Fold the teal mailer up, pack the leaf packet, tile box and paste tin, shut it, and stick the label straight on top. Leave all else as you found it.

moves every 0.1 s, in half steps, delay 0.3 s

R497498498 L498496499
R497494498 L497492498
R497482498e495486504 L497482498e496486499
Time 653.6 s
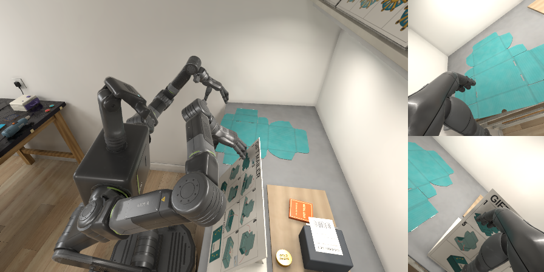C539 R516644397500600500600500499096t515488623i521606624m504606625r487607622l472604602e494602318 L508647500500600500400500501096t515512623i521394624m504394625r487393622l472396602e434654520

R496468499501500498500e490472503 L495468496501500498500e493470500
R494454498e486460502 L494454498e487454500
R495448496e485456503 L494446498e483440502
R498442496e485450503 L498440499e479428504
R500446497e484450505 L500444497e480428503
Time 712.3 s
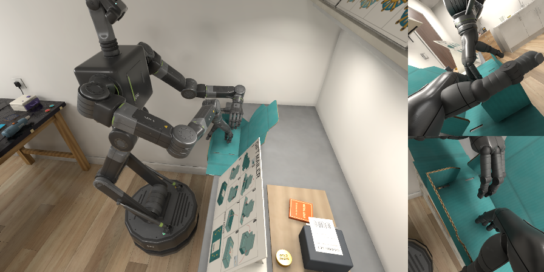C539 R510688471470595490591532528096t516488623i521600626m503605624r487598621l472599605e474626395 L531689498483588455513547587060t623481541i521408625m504404625r488411621l473432607e471648540

L486508497l502495501
L478506499l502494500
L476506499l501493500
L476508499l501493499
L476508499l500492498
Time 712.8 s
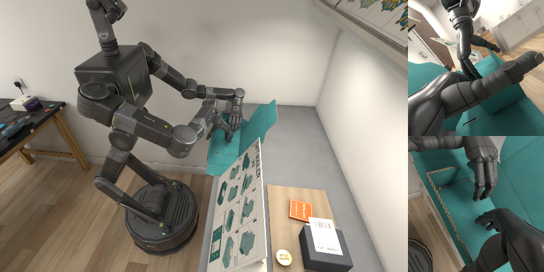C539 R510688471470595490591532528096t516488623i521600626m503605624r487598621l472599605e474626395 L530694498484588455513547587060t623481541i521408625m504404625r488409622l473422610e470649540

L478508499l500493498
L480508499
L480510499
L480512499
L480512497
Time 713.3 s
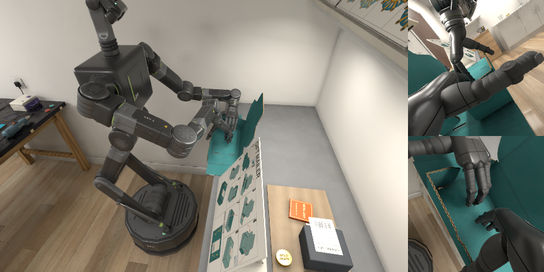C539 R510688471470595490591532528096t516488623i521600626m502605624r487598621l472599605e474626395 L525695498485588455513547587060t623481541i521408625m504404625r488409622l472412609e464653542

L482512497
L484514497
L486514499
L490514499
L494516498
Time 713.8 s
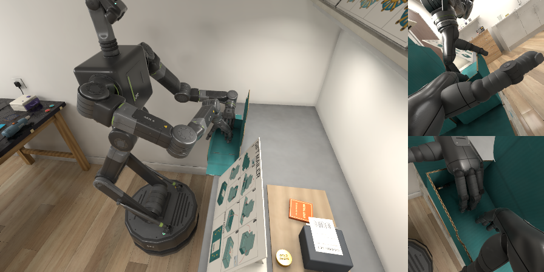C539 R510688471470595490591532528096t516488623i521600626m502605624r487598621l472599605e474626395 L520697498485588455513547587060t623481541i521408625m504404625r488409622l472408608e460656543

L494516498
L494516498502500504500i501502501m499501501r499500499
Lr499501499
Li501503501m499502502
hold
R492514496 Li500503500m499504501r500500501
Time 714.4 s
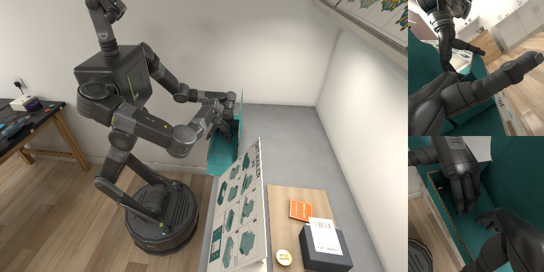C539 R510688471470595490591532528096t516488623i521600626m502606624r487598621l472599605e474626395 L519699498485588455513547587061t623481541i521407626m504403625r487408621l472408608e458656543

R488506493500500504500
R485498489502500500500
R481484487504500496500t499502501i500503499m501496501r500506500l500504498e498494474
R483468489504500492500t500501500m501496501
R484440493505500488500t500501500
R482418493505498488500
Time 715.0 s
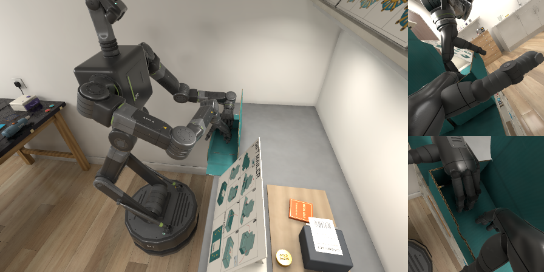C539 R508688470471595490591530528096t515489623i521600626m503606625r487599621l472599605e474626393 L519699498485588454513548587060t623481541i521408626m504403626r487409622l472408608e458656543

R481404487505496486500
R478412475505492488500e503460456
R473434444505482490500m500501500
R467460414502470492500
R464474398502464492500
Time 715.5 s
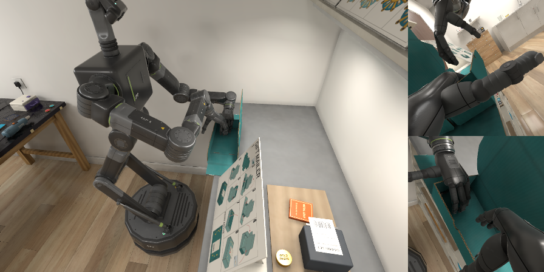C539 R503668467483598494593517532096t515491623i521603625m504603625r487604621l472603603e474619383 L519699498485588454513548587060t623481541i521408626m504403626r487409622l472408608e458657543

R466480400504464492500
R478488435504476496500
hold
R500500500
R502500502498500500500
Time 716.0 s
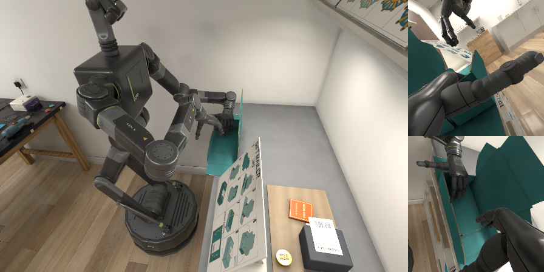C539 R496661446492600494583510554096t515491623i521603625m504604625r487604621l472603603e464614360 L518699498485588454513547587060t623481541i521409626m504404626r487409622l472408608e458657543

hold
hold
Rt500493498i501516493m500486500r500488501l501488506
R502500500i502514494m499481500r500481502l497486506
Ri503511494m498486502r497481501l496483506
